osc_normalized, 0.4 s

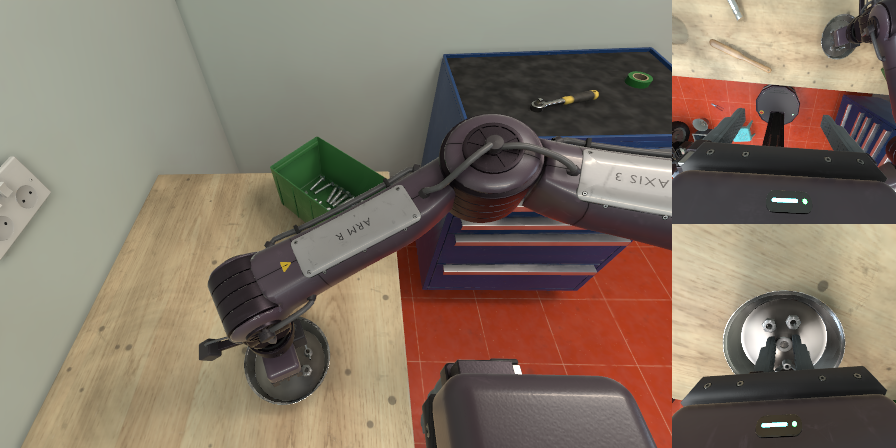R 614 -242 926, 0 0 -100, 41 -91 0, 23. L 442 -37 1327, 0 0 -100, 0 -100 0, 110. Camera 489 -67 1543, 6 -61 -79, -100 -3 -5

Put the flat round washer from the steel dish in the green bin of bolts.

[0.001, -0.008, 0.073, 0.000, 0.000, 0.000, 1.00, 0.003, 0.000, -0.001, 0.000, 0.000, 0.000, -1.00]
